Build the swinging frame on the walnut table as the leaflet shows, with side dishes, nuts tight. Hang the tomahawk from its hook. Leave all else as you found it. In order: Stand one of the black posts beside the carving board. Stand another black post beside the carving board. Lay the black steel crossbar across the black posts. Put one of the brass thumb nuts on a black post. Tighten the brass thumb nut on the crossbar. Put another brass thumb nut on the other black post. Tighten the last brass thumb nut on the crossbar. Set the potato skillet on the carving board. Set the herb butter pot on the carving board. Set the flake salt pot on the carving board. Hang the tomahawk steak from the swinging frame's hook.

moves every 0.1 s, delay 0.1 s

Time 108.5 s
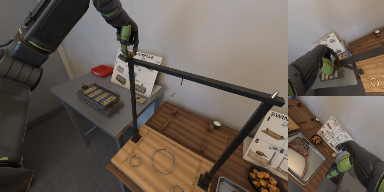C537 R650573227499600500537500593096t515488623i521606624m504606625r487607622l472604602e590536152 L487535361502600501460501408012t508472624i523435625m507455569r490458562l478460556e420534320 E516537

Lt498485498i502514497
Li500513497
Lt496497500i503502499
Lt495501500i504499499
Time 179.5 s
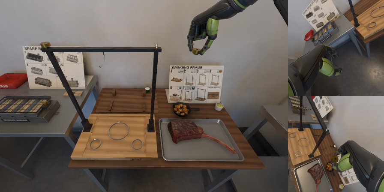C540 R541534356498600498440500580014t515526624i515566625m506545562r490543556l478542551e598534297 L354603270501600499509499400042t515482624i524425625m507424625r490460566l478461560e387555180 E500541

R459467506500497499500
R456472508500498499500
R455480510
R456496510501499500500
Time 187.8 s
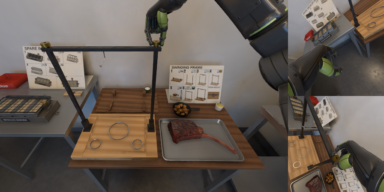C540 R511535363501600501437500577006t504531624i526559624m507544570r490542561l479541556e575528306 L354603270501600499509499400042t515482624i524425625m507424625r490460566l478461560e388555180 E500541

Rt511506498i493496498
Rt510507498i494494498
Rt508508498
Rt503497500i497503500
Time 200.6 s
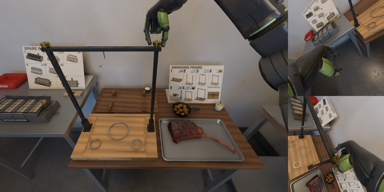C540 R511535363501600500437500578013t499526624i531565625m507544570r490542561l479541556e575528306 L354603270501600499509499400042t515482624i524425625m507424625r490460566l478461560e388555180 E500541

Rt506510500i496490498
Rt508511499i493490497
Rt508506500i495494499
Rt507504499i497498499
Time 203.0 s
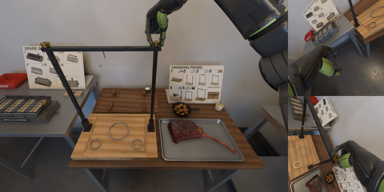C540 R511535363501600500437500578000t502534624i528555624m507544570r490542561l479541556e575528306 L354603270501600499509499400042t515482624i524425625m507424625r490460566l478461560e388555180 E500541

Rt508503499i495498498
Rt510503498i495499498
Rt510504498i494499498
Rt510505498i494498498
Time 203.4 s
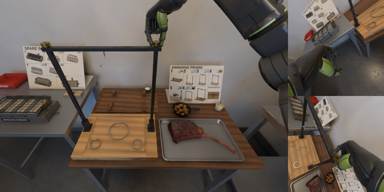C540 R511535363501600500437501578005t508531624i524558624m507544570r490542561l479541556e576528306 L354603270501600499509499400042t515482624i524425625m507424625r490460566l478461560e388555180 E500541

Rt507504498i494497499
Rt506503498
Rt501492501i496507502
Rt499488502i497510501
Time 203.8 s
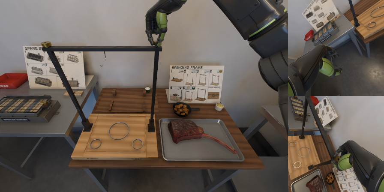C540 R510535363501600500437501577000t518536622i517558624m507544570r490542561l479541556e576528306 L354603270501600499509499400042t515482624i524425625m507424625r490460566l478461560e388555180 E500541

Rt499487502i498512501
Rt497492500i501507500
Rt490498500i508502500
Rt484504500i514495500
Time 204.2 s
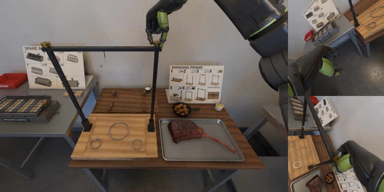C540 R511535363501600500437500578020t515522624i516570625m507544570r490542561l479541556e576528306 L354602270501600499509499400042t515482624i524425625m507424625r490460566l478461560e388555180 E500541

Rt483508500i516492500
Rt490509500i509491500
Rt499510500i501491499
Rt506510500i495490498
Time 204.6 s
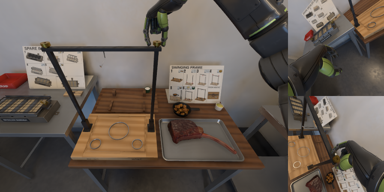C540 R511535363501600500437501578008t497530624i533561625m507544570r490542561l479541556e576528306 L354603270501600499509499400042t515482624i524425625m507424625r490460566l478461560e388555180 E500541

Rt509510499i494490497
Rt509505500i496495499
Ri497498499
Rt508503499i496499499
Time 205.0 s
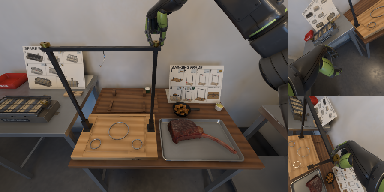C540 R511535363501600500437500578000t502534624i528554624m507544570r490542561l479541556e575528306 L354603270501600499509499400042t515482624i524425625m507424625r490460566l478461560e388555180 E500541

Rt509503498i495499498
Rt510503498i494499498
Rt509504498i493499499
Rt507503498i494499499
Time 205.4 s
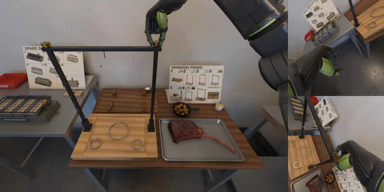C540 R510535363501600500437501578003t511533623i522557623m507544570r490542561l479541556e576528306 L354603270501600499509499400042t515482624i524425625m507424625r490460566l478461560e388555180 E500541

Rt505503499i495499500
Rt504502499
Rt500489502i497510502
Rt499486502i497514502
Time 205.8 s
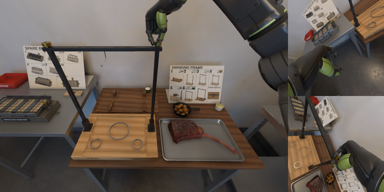C540 R510535363501600500437501577000t518536622i517556623m507544570r490542561l479541556e576528306 L355603270501600499509499400042t515482624i524425625m507424625r490460566l478461560e388555180 E500541

Rt497487501i498513501
Rt493494500i505506500
Rt486501500i512498500
Rt482506500i516493500
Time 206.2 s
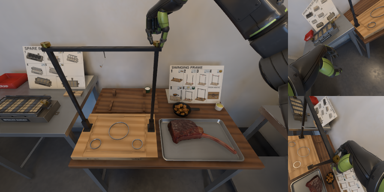C541 R511535363501600500437500578020t510522624i521569625m507544570r490542561l479541556e575528306 L354603270501600499509499400042t515482624i524425625m507424625r490460566l478461560e388555180 E500541

Rt487509500i512491500
Rt496509500i505491499
Rt504510500i497491499
Rt508511500i494490498
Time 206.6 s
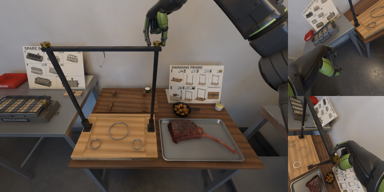C540 R511535363501600500437501578006t498531624i532560624m507544570r490542561l479541556e576528306 L354603270501600499509499400042t515482624i524425625m507424625r490460566l478461560e388555180 E500541

Rt509507500i495493498
Ri497497499
Rt507503499i496499499
Rt508503499i495499499
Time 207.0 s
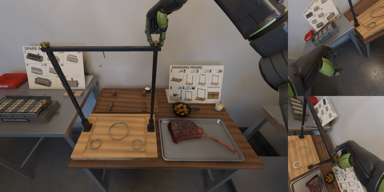C540 R511535363501600500437500578001t503534624i527555624m507544570r490542561l479541556e575528306 L354603270501600499509499400042t515482624i524425625m507424625r490460566l478461560e388555180 E500541

Rt509503498i494499498
Rt510504498i494499498
Rt510505497i494498498
Rt507504498i494498499
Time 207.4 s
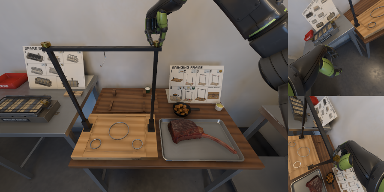C540 R510535363501600500437501578003t513533623i520558623m507544570r490542561l479541556e576528306 L354603270501600499509499400042t515482624i524425625m507424625r490460566l478461560e388555180 E500541

Rt505503499
Rt501491502i497508502
Rt500487502i498511502
Rt499487501i498512501
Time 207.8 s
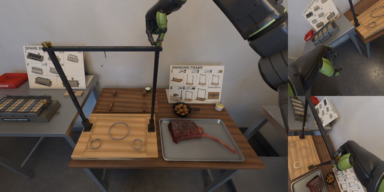C540 R510535363501600500437501577006t517531623i516561624m507544570r490542561l479541556e576528306 L355603270501600499509499400042t515482624i524425625m507424625r490460566l478461560e388555180 E500541

Rt495493500i502507500
Rt488499500i509500500
Rt483505500i515494500
Rt484509500i515491500
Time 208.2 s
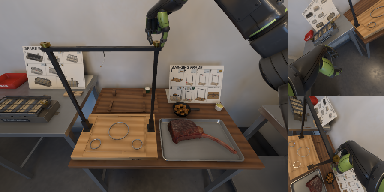C541 R511535363501600500437500578018t505523624i525568625m507544570r490542561l479541556e575528306 L354603270501600499509499400042t515482624i524425625m507424625r490460566l478461560e388555180 E500541

Rt492509500i508492500
Rt501510500i500491499
Rt507510500i494490498
Rt508510499i493490497
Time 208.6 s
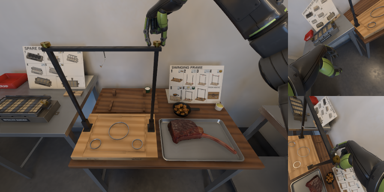C540 R511535363501600500437500578004t499532624i531558624m507544570r490542561l479541556e576528306 L354603270501600499509499400042t515482624i524425625m507424625r490460566l478461560e388555180 E500541

Rt508505500i496496499
Rt507503499i497498499
Rt508503499i496499499
Rt509503498i495499498
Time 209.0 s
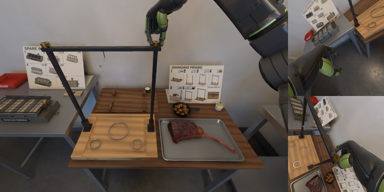C540 R511535363501600500437500578002t503533624i527555624m507544570r490542561l479541556e575528306 L354603270501600499509499400042t515482624i524425625m507424625r490460566l478461560e388555180 E500541

Rt510504498i494499498
Rt511504498i494498498
Rt508504498i494498499
Rt506504498
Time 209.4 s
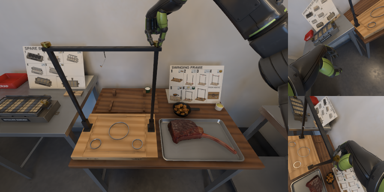C540 R510535363501600500437501578002t515534623i519558623m507544570r490542561l479541556e576528306 L354603270501600499509499400042t515482624i524425625m507424625r490460566l478461560e388555180 E500541

R504499501t504502499i497498500
Rt500488502i497510502
Rt499485503i497513502
Rt496487502i499511501
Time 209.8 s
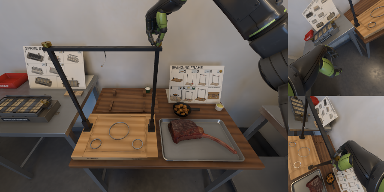C540 R510535363501600500437500577008t517530623i516561624m507544570r490542561l479541556e576528306 L355603270501600499509499400042t515482624i524425625m507424625r490460566l478461560e388555180 E500541

Rt491495500i506505500
Rt485502500i514497500
Rt483508500i516492500
Rt488509500i511491500
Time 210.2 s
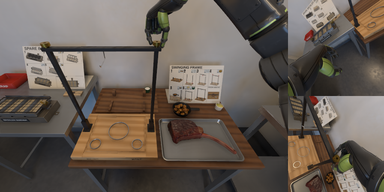C541 R511535363501600500437500578018t505523624i526568625m507544570r490542561l479541556e575528306 L354603270501600499509499400042t515482624i524425625m507424625r490460566l478461560e388555180 E500541

Rt497510500i503491499
Rt505510499i496490498
Rt508510499i493490497
Rt509506500i495494499
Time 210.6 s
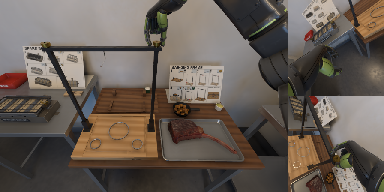C540 R511535363501600500437501578002t500533624i530556624m507544570r490542561l479541556e576528306 L354603270501600499509499400042t515482624i524425625m507424625r490460566l478461560e388555180 E500541

Rt507504500i497498499
Rt507503500i496499499
Rt508503498i495499498
Rt510503498i494499498
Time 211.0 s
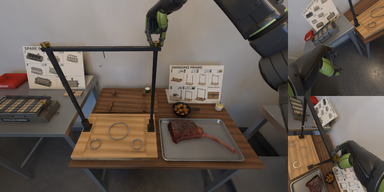C540 R511535363501600500437500578002t503533624i526556624m507544570r490542561l479541556e575528306 L354603270501600499509499400042t515482624i524425625m507424625r490460566l478461560e388555180 E500541

Rt511504498i494498498
Rt510505498i494498499
Rt507504498i495498499
hold
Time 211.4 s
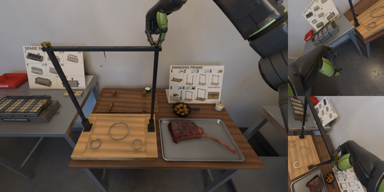C540 R510535363501600500437501578002t516535623i519558623m507544570r490542561l479541556e576528306 L354603270501600499509499400042t515482624i524425625m507424625r490460566l478461560e388555180 E500541

Rt500490502i497508502
Rt498486502i497512502
Rt498487502
Rt494493500i503506500
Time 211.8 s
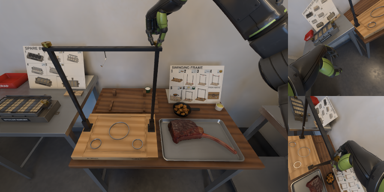C540 R511535363501600500437500577014t516526624i516566625m507544570r490542561l479541556e576528306 L354603270501600499509499400042t515482624i524425625m507424625r490460566l478461560e388555180 E500541

Rt488499500i511499500
Rt483505500i516494500
Rt485509500i514492500
Rt493510500i506491499
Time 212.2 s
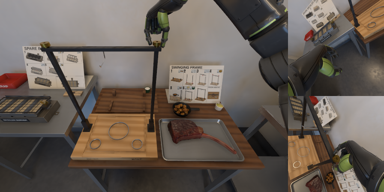C541 R511535363501600500437500578016t502524624i529566625m507544570r490542561l479541556e576528306 L354603270501600499509499400042t515482624i524425625m507424625r490460566l478461560e388555180 E500541

Rt502510500i498491499
Rt508511499i494490497
Rt509507500i494493498
Rt508505500
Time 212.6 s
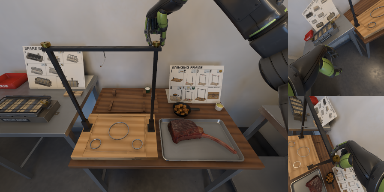C540 R511535363501600500437501578000t501535624i529555623m507544570r490542561l479541556e576528306 L354603270501600499509499400042t515482624i524425625m507424625r490460566l478461560e388555180 E500541

Rt508503499i497498499
Rt508503499i496498499
Rt509503498i494499498
Rt510504498i494499498
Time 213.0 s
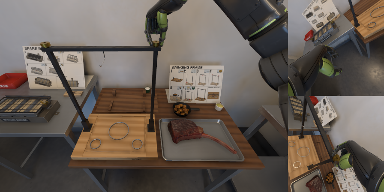C540 R511535363501600500437500578004t505532624i526557624m507544570r490542561l479541556e576528306 L354603270501600499509499400042t515482624i524425625m507424625r490460566l478461560e388555180 E500541

Rt510505498i493498498
Rt507504498i494497499
Rt506503498
Rt501491501i497507502
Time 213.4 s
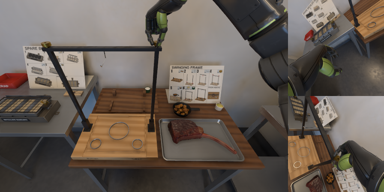C540 R510535363501600500437501577000t517536622i517558623m507544570r490542561l479541556e576528306 L354603270501600499509499400042t515482624i524425625m507424625r490460566l478461560e388555180 E500541

Rt500487502i498510502
Rt499487502i498512502
Rt497493500i501507500
R503500501t490498500i508502500
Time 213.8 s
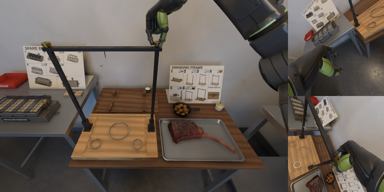C540 R511535363501600501437500578018t517523624i515569625m507544570r490542561l479541556e576528306 L354603270501600499509499400042t515482624i524425625m507424625r490460566l478461560e388555180 E500541

Rt484504500i514496500
Rt483508500i515492500
Rt490509500i509491499
Rt499510500i501491499
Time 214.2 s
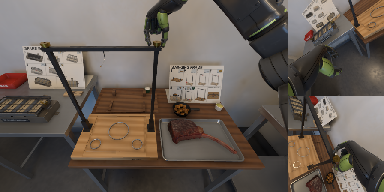C540 R511535364501600500437500578010t498528624i532562625m507544570r490542561l479541556e576528306 L354603270501600499509499400042t515482624i524425625m507424625r490460566l478461560e388555180 E500541

Rt506510500i495490498
Rt508510500i493490498
Rt508506500i496495499
Rt507504499i497498499
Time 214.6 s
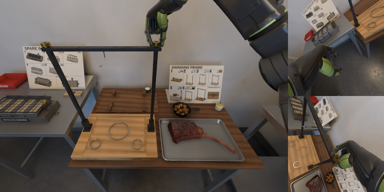C540 R511535363501600500437500578000t501534625i528554624m507544570r490542561l479541556e576528306 L354603270501600499509499400042t515482624i524425625m507424625r490460566l478461560e388555180 E500541

Rt508503499i496499499
Rt509503498i495499498
Rt510503498i494499498
Rt510504498i494498498
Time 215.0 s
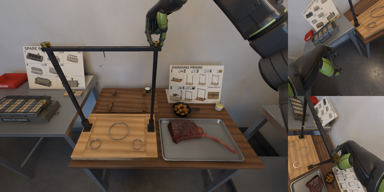C540 R511535363501600500437501578004t506532624i524557624m507544570r490542561l479541556e576528306 L354603270501600499509499400042t515482624i524425625m507424625r490460566l478461560e388555180 E500541

Rt508504498i494498499
Rt506504498i495498499
hold
Rt500489502i497509502
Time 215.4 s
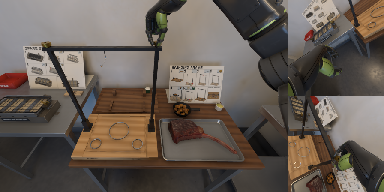C540 R510535363501600500437501577000t517536622i517557623m507544570r490542561l479541556e576528306 L354603270501600499509499400042t515482624i524425625m507424625r490460566l478461560e388555180 E500541

Rt499485503i498513502
Rt498487502
Rt493494500i505506500
Rt486501500i512498500
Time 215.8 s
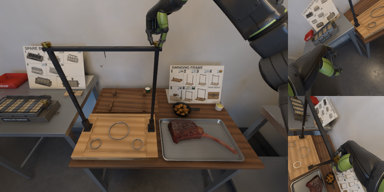C540 R511535363501600500437500578019t516523624i515570625m507544570r490542561l479541556e576528306 L354602270501600499509499400042t515482624i524425625m507424625r490460566l478461560e388555180 E500541

Rt482506500i516493500
Rt487509500i512491500
Rt495510500i504491499
Rt504510499i497490498
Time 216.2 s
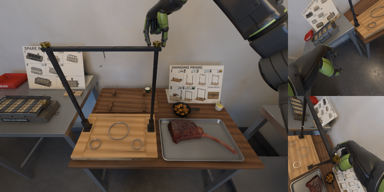C540 R511535364501600500437501578010t497528624i532562625m507544570r490542561l479541556e576528306 L354603270501600499509499400042t515482624i524425625m507424625r490460566l478461560e388555180 E500541

Rt508511499i494490497
Rt509506500
Ri497497499
Rt507503499i496499499
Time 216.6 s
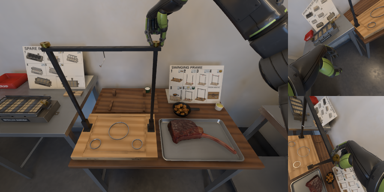C540 R511535363501600500437500578000t502534624i528554623m507544570r490542561l479541556e575528306 L354603270501600499509499400042t515482624i524425625m507424625r490460566l478461560e388555180 E500541

Rt508503499i495499499
Rt509503498i494499498
Rt510504498i494499499
Rt510505498i494498499
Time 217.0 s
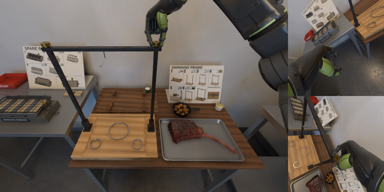C540 R511535363501600500437501578005t508532624i523558623m507544570r490542561l479541556e576528306 L354603270501600499509499400042t515482624i524425625m507424625r490460566l478461560e388555180 E500541

Rt507504498i494498499
Rt505503498
Rt501491501i497508501
Rt500487502i498511502
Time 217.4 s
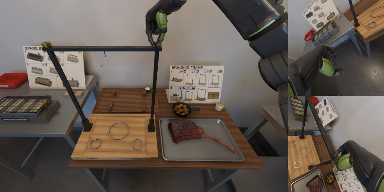C540 R510535363501600500437501577000t517536622i517558623m507544570r490542561l479541556e576528306 L354603270501600499509499400042t515482624i524425625m507424625r490460566l478461560e388555180 E500541

Rt499487502i498511502
Rt496493501i502506501
Rt488499500i509500500
Rt483505500i515495500
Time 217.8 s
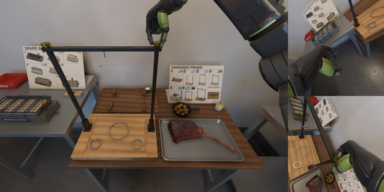C540 R511535364501600500437500578020t514522624i517570625m507544570r490542561l479541556e576528306 L354602270501600499509499400042t515482624i524425625m507424625r490460566l478461560e388555180 E500541

Rt484509500i515492500
Rt492509500i508492499
Rt501510500i500491499
Rt507510499i494490497
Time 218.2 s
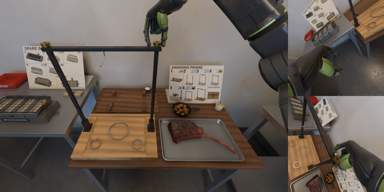C540 R511535363501600500437501578006t498531624i532560625m507544570r490542561l479541556e576528306 L354603270501600499509499400042t515482624i524425625m507424625r490460566l478461560e388555180 E500541

Rt508510499i493490497
Rt508505500i496495499
Ri497498499
Rt508503499i496499499
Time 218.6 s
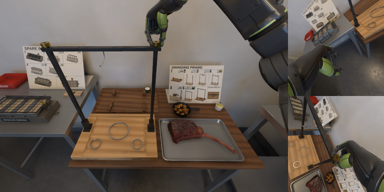C540 R511535363501600500437500578000t502534624i528555624m507544570r490542561l479541556e575528306 L354603270501600499509499400042t515482624i524425625m507424625r490460566l478461560e388555180 E500541

Rt510503498i495499498
Rt511503498i494499498
Rt510504498i493498498
Rt508504498i494497499
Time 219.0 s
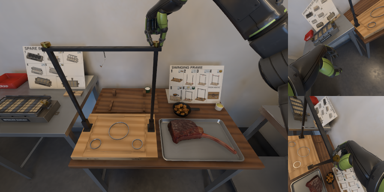C540 R511535363501600500437501578004t511532624i522558623m507544570r490542561l479541556e576528306 L354603270501600499509499400042t515482624i524425625m507424625r490460566l478461560e388555180 E500541

Rt506504498i496498499
hold
Rt499488502i497510502
Rt498485502i497512502
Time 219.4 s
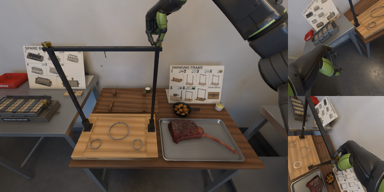C540 R510535363501600500437501577000t518536622i517558623m507544570r490542561l479541556e576528306 L355603270501600499509499400042t515482624i524425625m507424625r490460566l478461560e388555180 E500541

Rt497487502i499511502
Rt491495500i506504500
Rt485502500i513497500
Rt483507500i516492500
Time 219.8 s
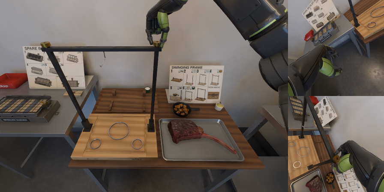C540 R511535364501600500437500578020t511522624i519569625m507544570r490542561l479541556e576528306 L354603270501600499509499400042t515482624i524425625m507424625r490460566l478461560e388555180 E500541

Rt489509500i511492500
Rt497510500i503491499
Rt505510500i496490498
Rt508511499i493490497
